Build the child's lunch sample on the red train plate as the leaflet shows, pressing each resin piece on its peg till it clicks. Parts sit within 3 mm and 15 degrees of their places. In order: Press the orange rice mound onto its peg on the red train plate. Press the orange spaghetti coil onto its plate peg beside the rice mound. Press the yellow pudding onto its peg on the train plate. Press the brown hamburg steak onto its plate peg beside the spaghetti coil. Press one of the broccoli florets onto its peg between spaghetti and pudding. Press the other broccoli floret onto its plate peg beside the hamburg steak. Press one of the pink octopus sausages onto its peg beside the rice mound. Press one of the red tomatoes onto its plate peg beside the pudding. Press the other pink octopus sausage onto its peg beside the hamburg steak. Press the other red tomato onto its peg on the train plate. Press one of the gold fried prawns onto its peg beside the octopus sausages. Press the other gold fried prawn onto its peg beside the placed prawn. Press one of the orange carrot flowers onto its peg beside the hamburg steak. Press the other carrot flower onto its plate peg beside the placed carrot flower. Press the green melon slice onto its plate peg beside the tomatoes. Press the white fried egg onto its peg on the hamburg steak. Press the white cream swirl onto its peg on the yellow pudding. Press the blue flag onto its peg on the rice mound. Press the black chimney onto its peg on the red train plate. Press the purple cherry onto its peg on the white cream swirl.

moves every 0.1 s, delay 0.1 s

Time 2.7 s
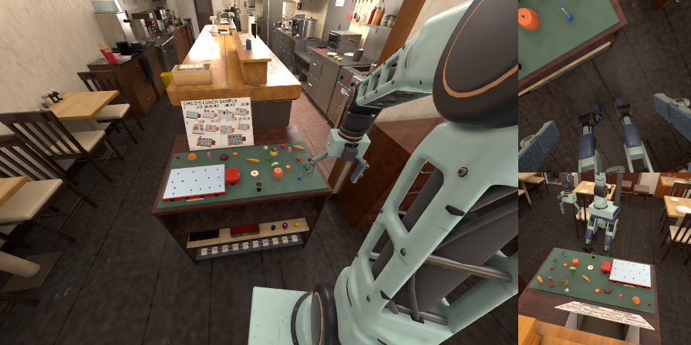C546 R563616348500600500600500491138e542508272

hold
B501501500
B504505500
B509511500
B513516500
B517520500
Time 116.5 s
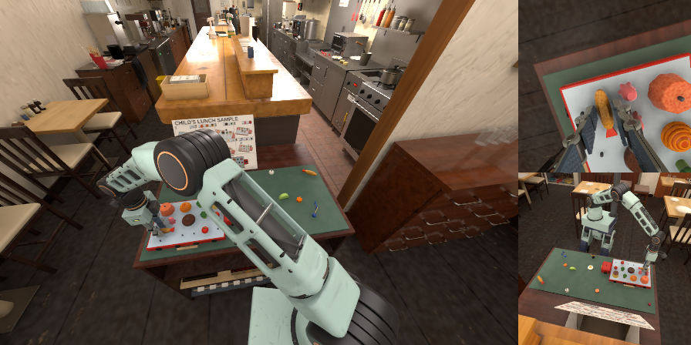C546 R403665326500600500485500599027e475552300

R500489500
R501481500
R502476501
R511477506500502500514
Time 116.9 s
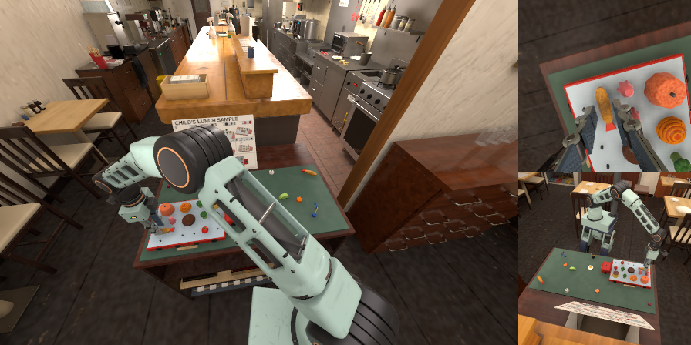C546 R403659326500600500485500599027e476550299

R525482514500503500500
R538488520500504500500
R544492523499505500500
R546495524499505500500
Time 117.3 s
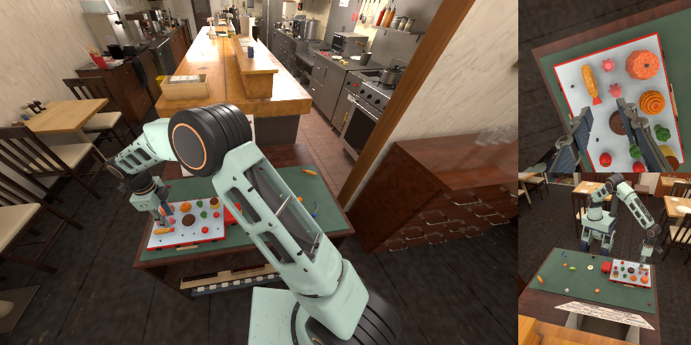C546 R415652333500600501490499599041e484541300

R548497524500504500500
R548498524500504499500
R547499525500505499500
R548500525500505499500
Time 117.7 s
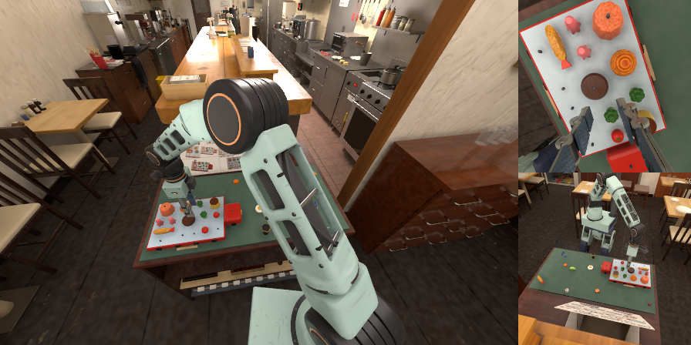C546 R436651344499600500496500600041e497533303

R547500524500505500500
R547500524499505500500
R547500525499505499500
R548500525500505499500
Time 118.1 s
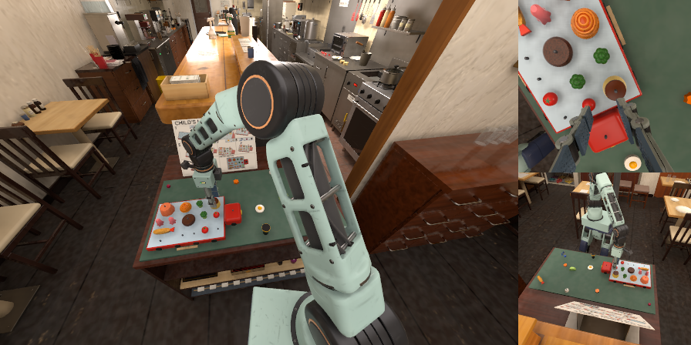C546 R457651355499600500504500600041e508530306

R548500524500505499500
R548500525500505500500
R548500525500505500500
R548500525500505499500
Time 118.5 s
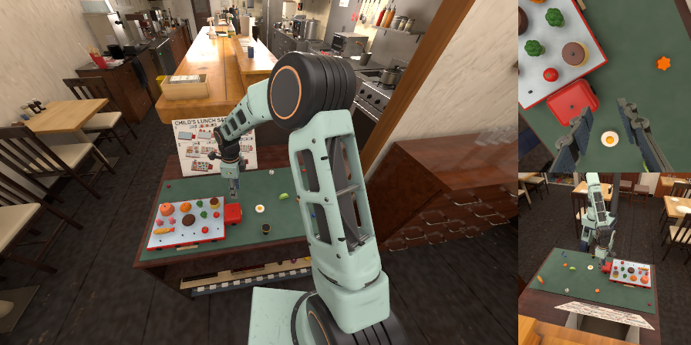C546 R478651366499600500512500599041e518528308

R547500524500504499500
R547501524500504500500e517503506
R548500525500505500500
R547500525500505500500
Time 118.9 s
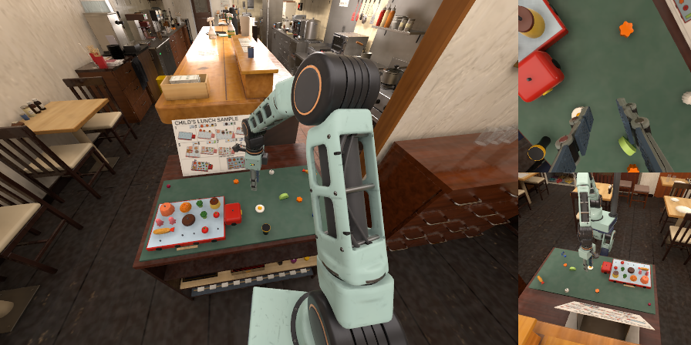C546 R499651376499600500519500598041e527529311

R547500525501505499500
R547500525501505499500
R547500524500505500500
R548500525500505500500
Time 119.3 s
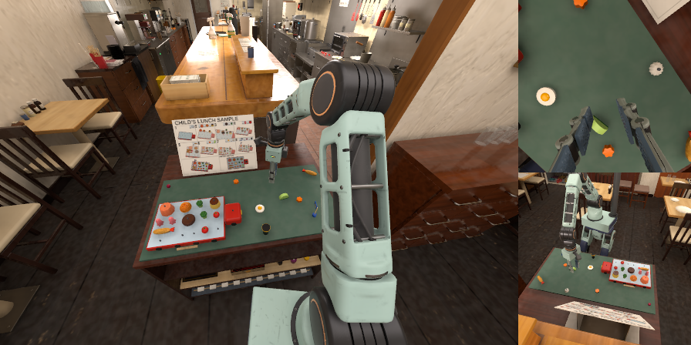C546 R520650387500600500526500597041e536532315

R548501525500505500500
R547501525501505499500
R547502524501505499500
R547503524500505500500
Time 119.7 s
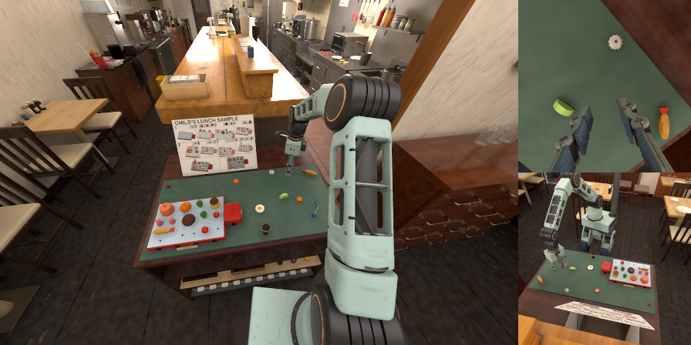C546 R540651398500600500533500594041e545538320

R547506525500505500500
R546509524501504500500
R544513523501504499500
R537519520501504499500
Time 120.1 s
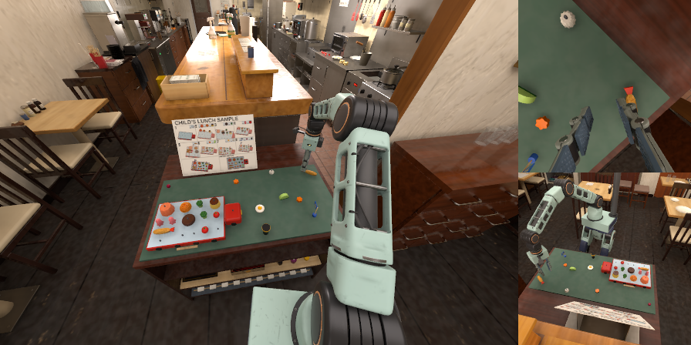C546 R561654409499600500540501592041e554549327

R529525516501504500500
R519524510501503500500
R509519505501502499500
R502511502
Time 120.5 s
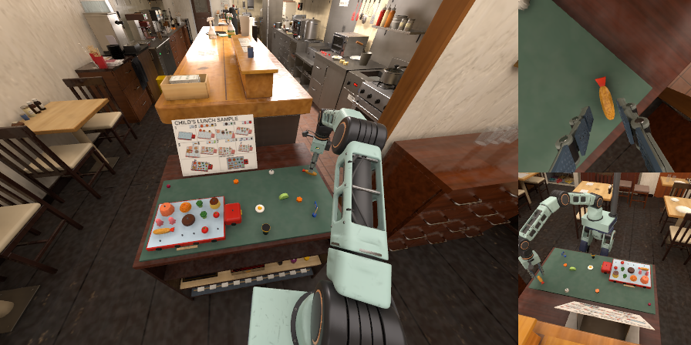C546 R572664415499600500544501590041e559564332

R500504501
R500501500500500500500
hold
hold
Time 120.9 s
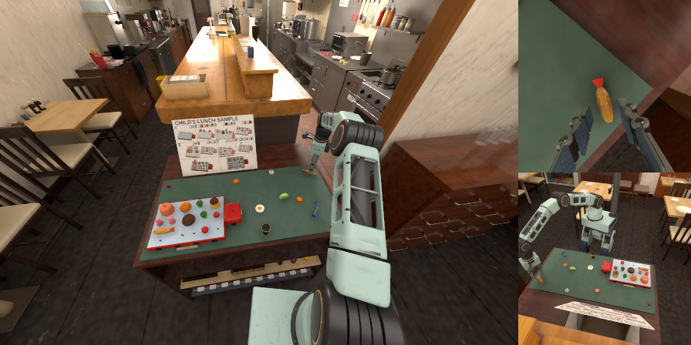C546 R573665415500600500545500589041e559566333

R499506501
R499513501
R500515501
R500510501
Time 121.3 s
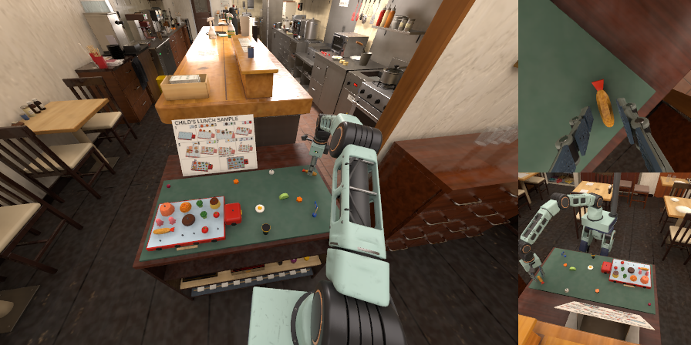C546 R572669415500600500545500589041e559568334

R500506500
R500504500
hold
hold
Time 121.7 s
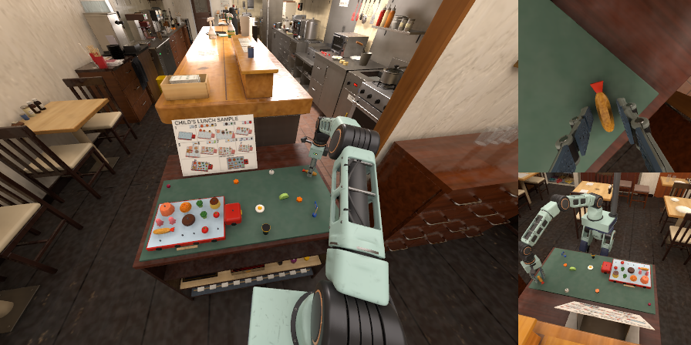C546 R572672415500600500545500589041e559570334

R500500500500500500460
hold
hold
hold
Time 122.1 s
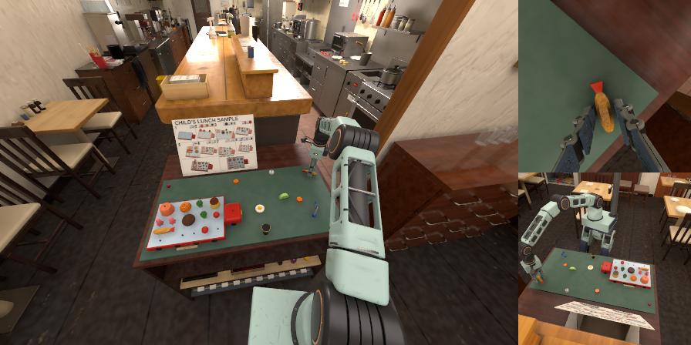C546 R572672415500600500545500589026e559570334

hold
hold
R500498500
R499491500500502500500
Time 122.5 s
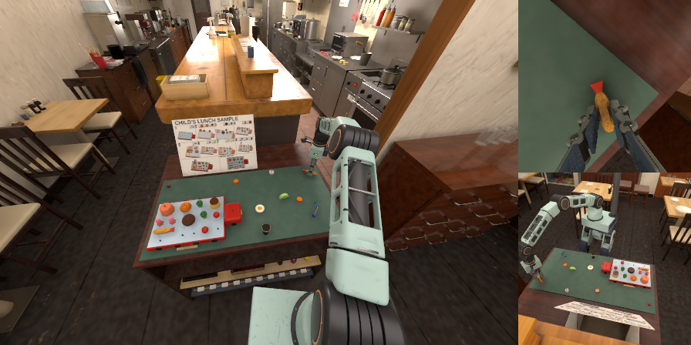C546 R572672415500600500545500589020e559570335

R497484498500505500500
R490476494500509500500
R483470490500512500500
R473471484500515500500
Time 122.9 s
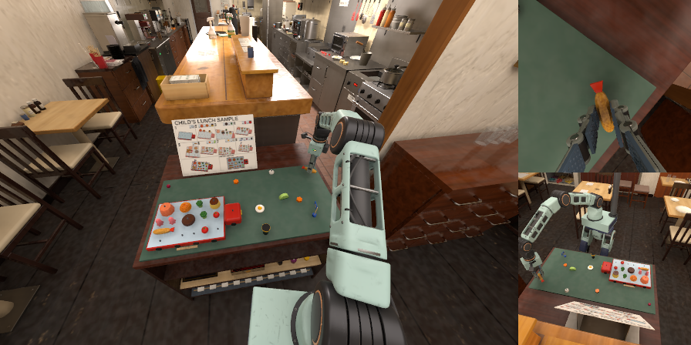C546 R569664414500600501554500584020e558564333

R465477479499517500500
R459483476499518500500
R457488475499518500500
R455492474499518500500
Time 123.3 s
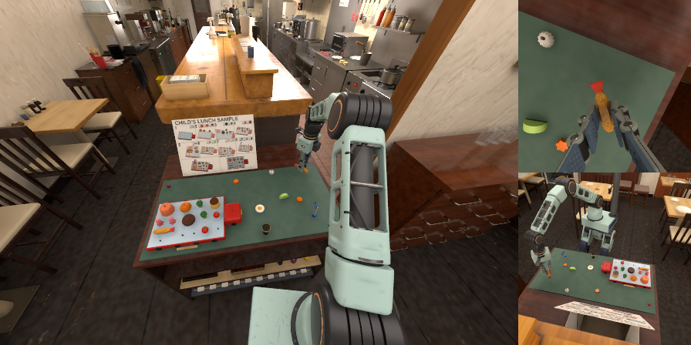C546 R554654404500600501574499568020e550547326

R455495474499518500500
R454498473499519501500
R455499473500519500500
R455499474500518500500
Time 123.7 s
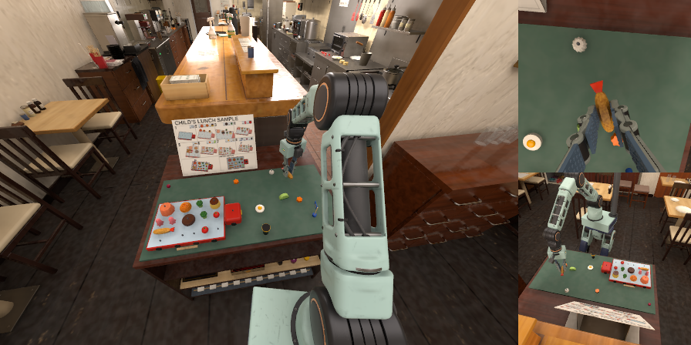C546 R534653393500600500590500544020e538536319

R455499474499519500500
R455500474499519500500
R455500474500519500500
R454500473500518501500
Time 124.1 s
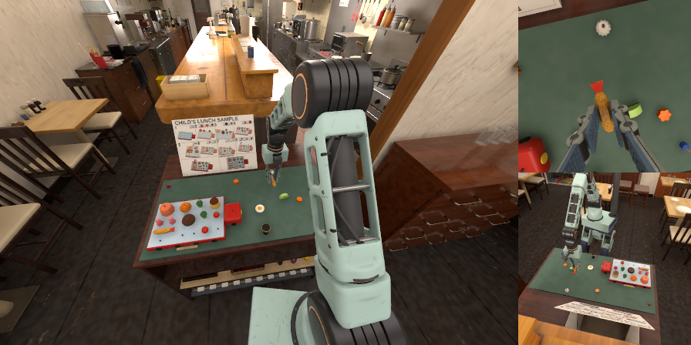C546 R514653381500600500599500517020e527530313

R455500474500518501500
R455500474499519500500
R454499474499519500500
R454500473500518500500
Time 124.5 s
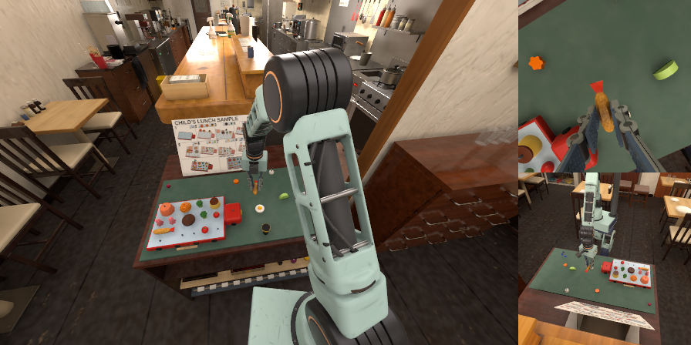C546 R494652370500600500599500489020e516527306

R455500473500518500500
R455500473500519500500
R454500474500519501500
R455500474500519501500
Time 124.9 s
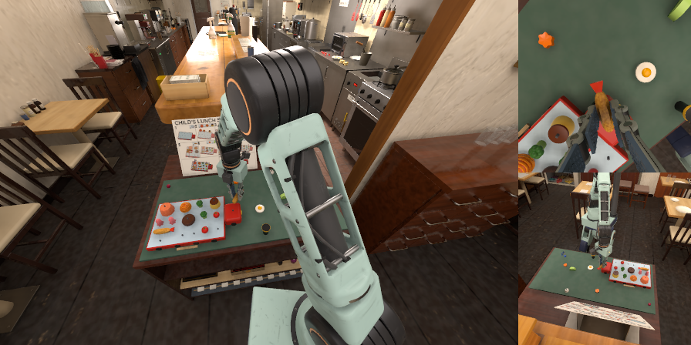C546 R474653358500600500592500462020e505526298

R455500474500519500500
R455500474500519500500
R454500474500519500500
R455500474500518500500
